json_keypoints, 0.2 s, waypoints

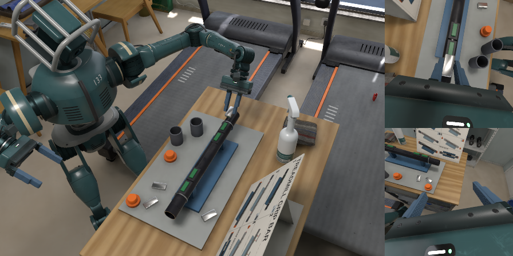R 367 -231 296, 70 46 -55, 68 -66 31, 110. L 415 431 162, 24 -51 -82, -91 -41 -1, 25. Base. Camera 1138 -219 1082, -58 38 -72, 60 80 -7
{"right": {"points": [283.2, -286.3, 361.0, 322.9, -188.0, 275.1, 411.4, -274.0, 316.0]}, "left": {"points": [385.8, 492.5, 260.8, 393.9, 421.5, 161.7, 435.2, 439.9, 162.3]}, "base": [0.0, 0.0, 0.000]}

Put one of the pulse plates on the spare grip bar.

{"right": {"points": [283.5, -286.2, 360.9, 323.3, -188.0, 274.9, 411.8, -274.0, 315.9]}, "left": {"points": [384.2, 491.7, 254.9, 396.5, 422.7, 155.8, 428.9, 437.2, 156.1]}}
